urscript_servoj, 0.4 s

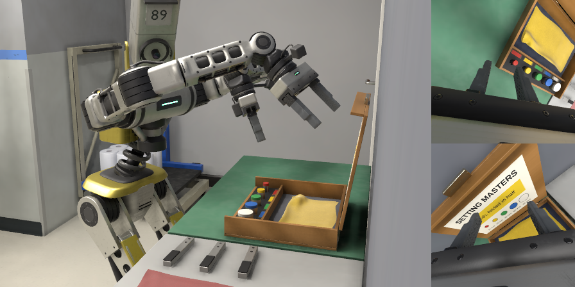R joints 112 26 -89 73 -105 68 -116, 654 -114 275, 73 12 -67, -10 -96 -28, 80. L joints 111 25 -89 117 -93 90 -53, 407 39 156, 43 -2 -90, 52 -81 26, 40. Torso joints 329. Base. Camera 1062 -1149 485, -54 80 -25, 83 56 0
servoj([1.9461, 0.4569, -1.5566, 1.2732, -1.8288, 1.1883, -2.0328]) # right
rq_move(68) # right
servoj([1.9431, 0.4425, -1.5482, 2.0386, -1.6312, 1.5737, -0.9249]) # left
rq_move(162) # left
set_torso([0.329])
set_base([0.000, 0.000, 0.0000])

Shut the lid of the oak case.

servoj([1.9751, 0.3577, -1.5317, 1.1076, -1.8000, 1.1135, -2.3900]) # right
servoj([1.9808, 0.5064, -1.5130, 2.1223, -1.5387, 1.5822, -1.2042]) # left
